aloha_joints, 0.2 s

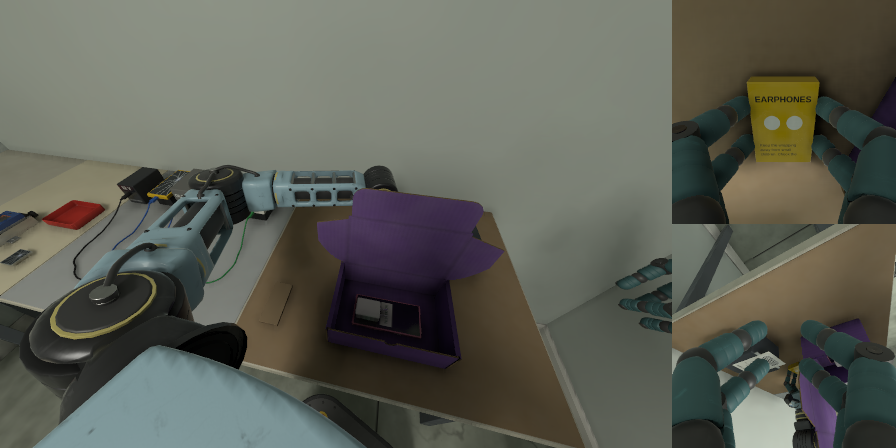R joints 88 60 -72 89 111 -94 -142, 503 -251 187, 0 43 -90, -100 8 4, 26, tips 19 -21 131, 19 21 131, -19 21 131, -19 -21 131. L joints 74 46 -80 102 -101 90 -90, 473 179 18, 0 0 -100, -82 -58 0, 48, tips 19 31 131, 19 -33 131, -19 -32 131, -19 32 131. Torso joints 591. Base. Camera 121 45 511, 58 39 -72, 56 -83 0
[1.291, 0.799, -1.401, 1.778, -1.767, 1.577, -1.566, 0.43, 0.019, 0.031, 0.131, 0.019, -0.033, 0.131, -0.019, -0.032, 0.131, -0.019, 0.032, 0.131, 1.540, 1.047, -1.252, 1.554, 1.934, -1.633, -2.483, 0.23, 0.019, -0.021, 0.131, 0.019, 0.021, 0.131, -0.019, 0.021, 0.131, -0.019, -0.021, 0.131, 0.591, 0.000, 0.000, 0.000]

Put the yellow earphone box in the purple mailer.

[1.293, 0.800, -1.399, 1.779, -1.764, 1.580, -1.567, 0.28, 0.019, 0.022, 0.129, 0.019, -0.019, 0.128, -0.019, -0.019, 0.128, -0.019, 0.018, 0.128, 1.540, 1.047, -1.252, 1.554, 1.934, -1.633, -2.483, 0.23, 0.019, -0.022, 0.131, 0.019, 0.021, 0.131, -0.019, 0.021, 0.131, -0.019, -0.021, 0.131, 0.591, 0.000, 0.000, 0.000]
